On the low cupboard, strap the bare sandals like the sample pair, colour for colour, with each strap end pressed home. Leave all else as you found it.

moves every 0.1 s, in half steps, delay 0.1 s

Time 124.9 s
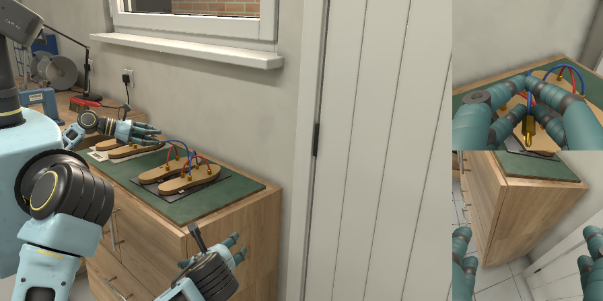C522 R487632423497548588589462524112t519434631i519566631m481566631r481434631e426624335 L435613561594528518518500402000t518503632i519493633m481493633r481511632e339629498

L540556506503498481500
L541538505503500487500
L530522502501500493500
hold
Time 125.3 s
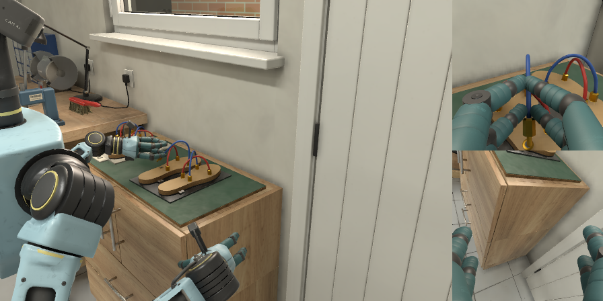C522 R487632423497548588589462524112t519434631i519566631m481566631r481434631e426624335 L441624563597516519519500402000t518503632i519493633m481493633r481511632e345634491

hold
hold
hold
hold
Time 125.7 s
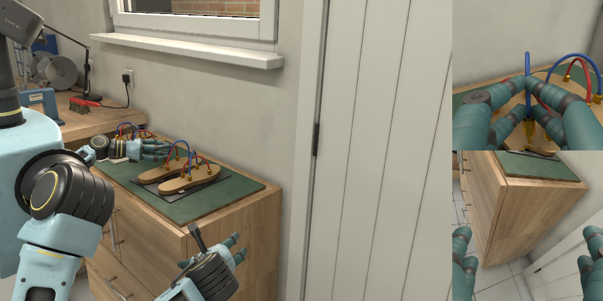C522 R487632423497548588589462524112t519434631i519566631m481566631r481434631e426624335 L443625563597514519519500402000t518503632i519493633m481493633r481510632e347634491

hold
L496510502
L495520503t500476484i500536474m500537473r500464476
L495526503t501466472i500548453m500548452r500452456
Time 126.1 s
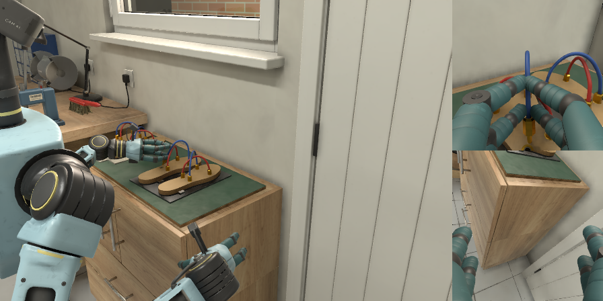C522 R487632423497548588589462524112t519434631i519566631m481566631r481434631e426624335 L442626563597514519519500402000t518503632i519493633m481493633r481510632e347634491

L494522500t501463468i500550445m500551444r500450448
L489512498
L483506495t500465469
L481504494500500500500i500550444m500551443
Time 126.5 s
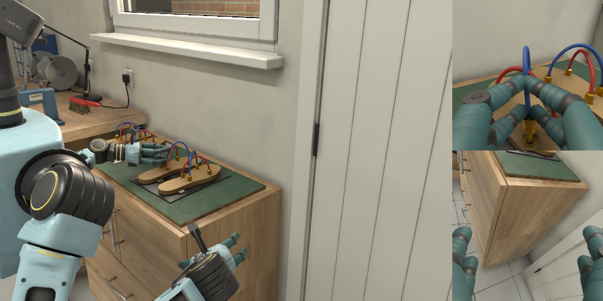C522 R487632423497548588589462524112t519434631i519566631m481566631r481434631e426624335 L441629563597514519519500402000t519501631i519493633m481493633r481510632e347635490

L478504494
L478506494
L478508494
Lr500450448
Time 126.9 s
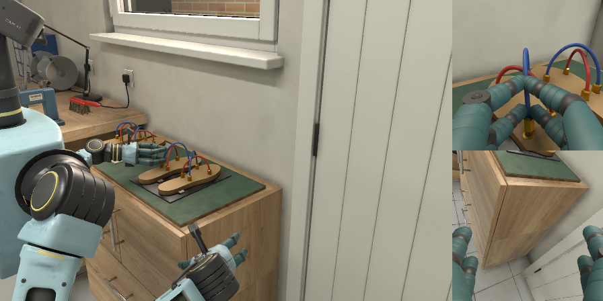C522 R487633423497548588589462524112t519434631i519566631m481566631r481434631e426624335 L439628562597513519519500402000t519501630i519493633m481493633r481510632e345635489

L489508498
hold
hold
hold
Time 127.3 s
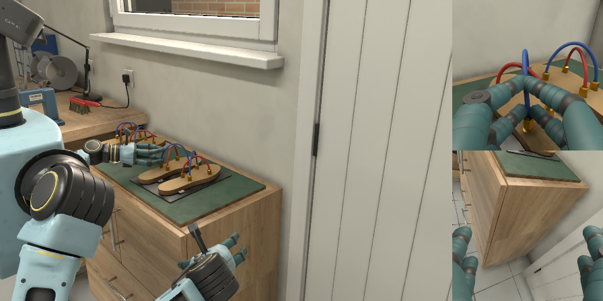C522 R487632423497548588589462524112t519434631i519566631m481566631r481434631e426624335 L437629562597513519519500402000t519501630i519493633m481493633r481510632e344635488

hold
hold
L499518501
L500530503
L499536504
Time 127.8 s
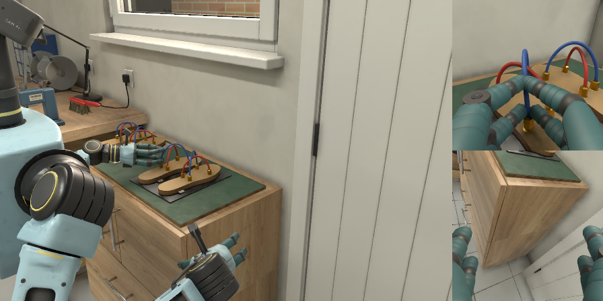C522 R487632423497548588589462524112t519434631i519566631m481566631r481434631e426624335 L437629562597513519519501402000t519501630i519493633m481493633r481510632e344635488

L499538504
hold
hold
hold
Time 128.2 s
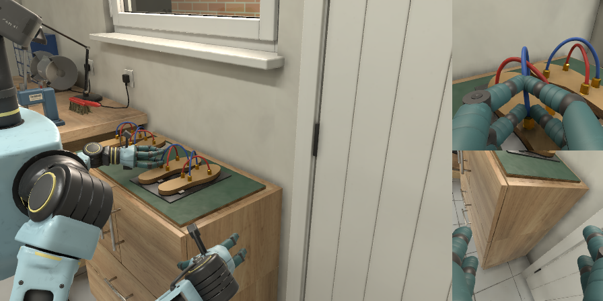C522 R487632422497547588589462524112t519434631i519566631m481566631r481434631e426624335 L437630562597512519519501402000t519501630i519493633m481493633r481510632e345635487

hold
L499524504
L499512501
L497496500
L497490500
L497488500
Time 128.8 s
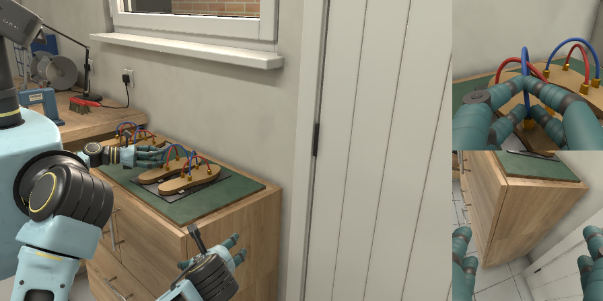C522 R487632423497548588589462524112t519434631i519566631m481566631r481434631e426624335 L437630562597513519519501402000t519501630i519493633m481493633r481510632e345635487

L497490500
hold
hold
hold
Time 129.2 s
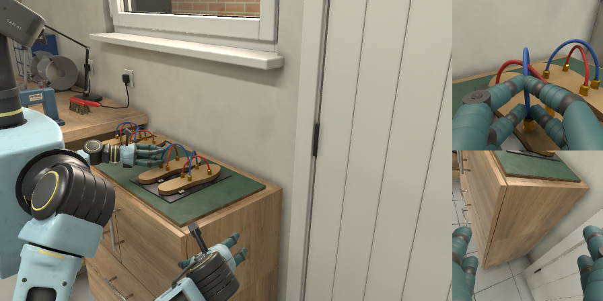C522 R487632423497548588589462524112t519434631i519566631m481566631r481434631e426624335 L437629562597514519519500402000t519501630i519493633m481493633r481510632e344635488

hold
hold
Lt500468473i500548451m500548450r500453454
Lt500485488i500532476m500532476r500468478
Lt500507499i500503495m500503495r500495496
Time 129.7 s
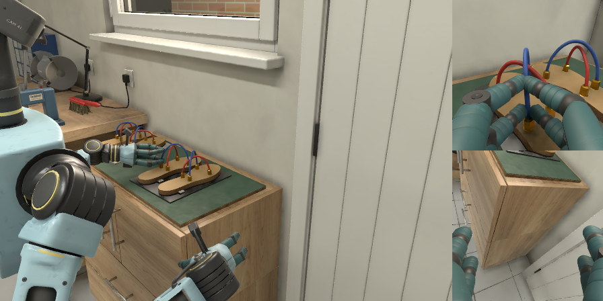C522 R487632423497548588589462524112t519434631i519566631m481566631r481434631e426624335 L437629562597514519519500402000t518501630i519493633m481493633r481510632e344635488

Lt500515500i500491498m500491498r500507499
Lt500512501i500490500m500490498r500508500
Lm500490499r500508500
Lm500496500r500504500
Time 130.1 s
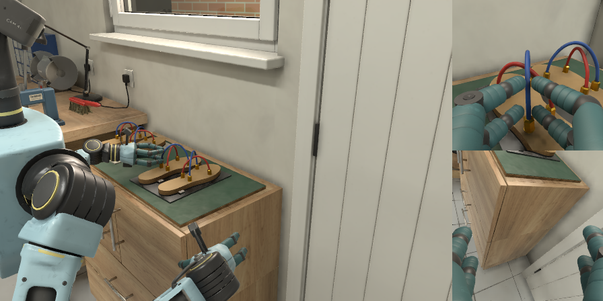C522 R487632423497548588589462524112t519434631i519566631m481566631r481434631e426624335 L437628562597514519519500402009t518514630i519488630m481487631r481514631e344635488

Lr500501500
Lr500499500
Lm500501500
L490494496
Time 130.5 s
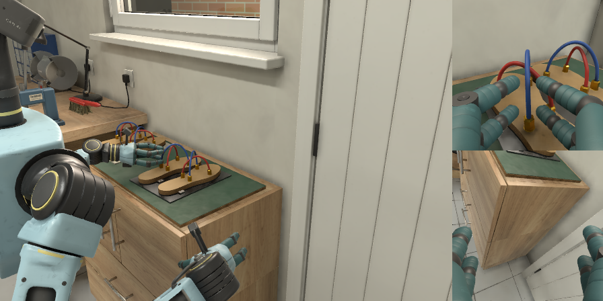C522 R487632423497548588589462524112t519434631i519566631m481566631r481434631e426624335 L437629562597514519519500402016t518516631i519484631m481483631r481517631e344635488

L474488493
L453476490500500503500t500513500i500487500m500488500r500512500
L433464486499500507500t500515500i500485500m500486500r500514500
L421452484497500516500
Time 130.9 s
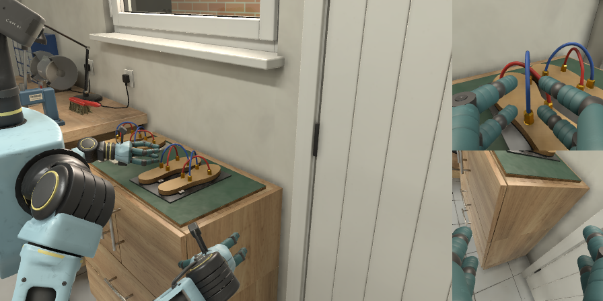C522 R487632423497548588589462524112t519434631i519566631m481566631r481434631e426624335 L432626561597515519519500402028t518523631i519479631m481478631r481522631e341635487

L421444481495498527500
L431442482492498536500r500503500
L447444485491498543500
L460450488490498545500
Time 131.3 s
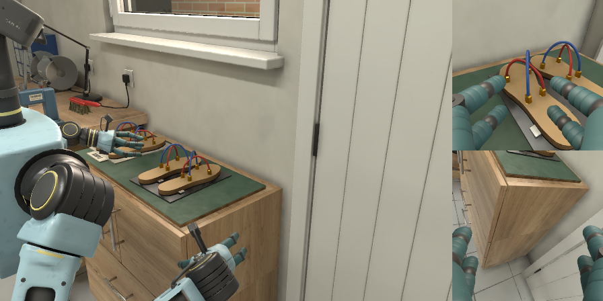C522 R487632423497548588589462524112t519434631i519566631m481566631r481434631e426624335 L419618558593531519520500402045t518531631i519469631m481469631r481531631e329630488

L471454490490498547500
L478460494490496547500
L486466495490496547500
L490474496492496539500
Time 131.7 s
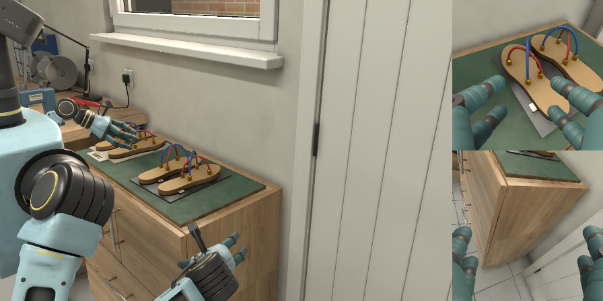C522 R487632423497548588589462524112t519434631i519566631m481566631r481434631e426624335 L414611557581556518522500402046t518531631i519469631m481469631r481531631e322619499

hold
hold
hold
hold
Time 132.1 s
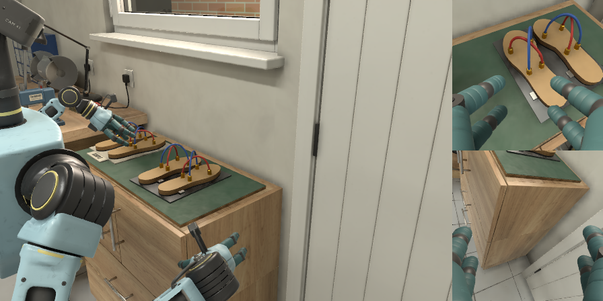C522 R487632423497548588589462524112t519434631i519566631m481566631r481434631e426624335 L413609557573567518523500403046t518531631i519469631m481469631r481531631e321611507

hold
hold
hold
hold
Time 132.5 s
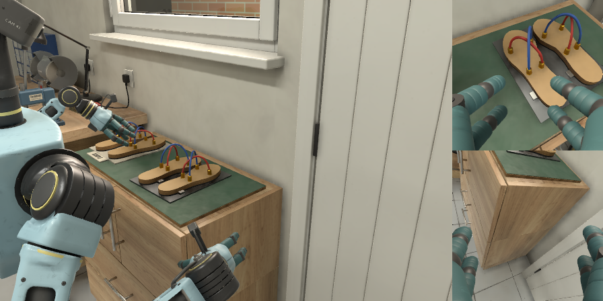C522 R487632423497548588589462524112t519434631i519566631m481566631r481434631e426624335 L413609557573567517523500403046t518531631i519469631m481469631r481531631e321611508

hold
hold
hold
hold
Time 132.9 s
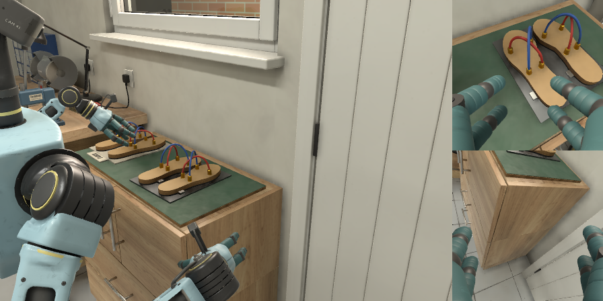C522 R487632423497548588589462524112t519434631i519566631m481566631r481434631e426624335 L413609557573567517523500403046t518531631i519469631m481469631r481531631e321611508

done
